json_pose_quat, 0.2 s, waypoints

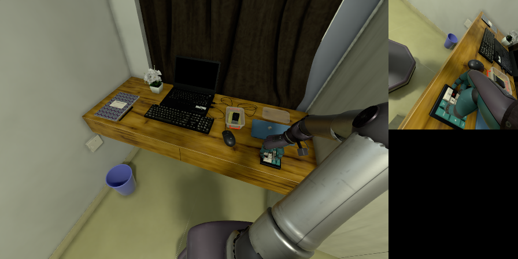R 438 -197 55, -7 -19 -98, 33 92 -20, 27, tips 15 18 124, 15 75 125, 6 43 74, -10 40 64, -22 39 59. Base. Camera 21 154 694, 68 1 -74, 1 -100 0
{"arm": {"position": [0.438, -0.197, 0.055], "rotation": [0.017, -0.168, -0.981, 0.097], "gripper": 0.027, "thumb": [0.015, 0.018, 0.124], "index": [0.015, 0.075, 0.125], "middle": [0.006, 0.043, 0.074], "ring": [-0.010, 0.040, 0.064], "little": [-0.022, 0.039, 0.059]}, "base": [0.000, 0.000, 0.000]}

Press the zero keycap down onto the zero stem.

{"arm": {"position": [0.434, -0.219, 0.056], "rotation": [0.020, -0.168, -0.978, 0.119], "thumb": [0.015, 0.017, 0.124], "ring": [-0.010, 0.040, 0.065], "little": [-0.021, 0.039, 0.060]}}
